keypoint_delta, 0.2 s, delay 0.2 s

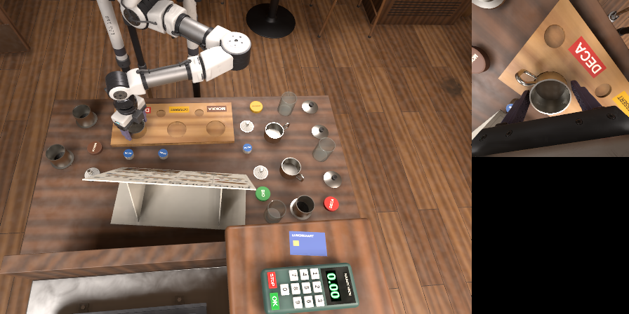R -281 937 569, 0 100 -1, 47 0 88, 79. Base. Camera 973, 7 89 45, 100 -7 0

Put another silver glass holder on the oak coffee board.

R504471500
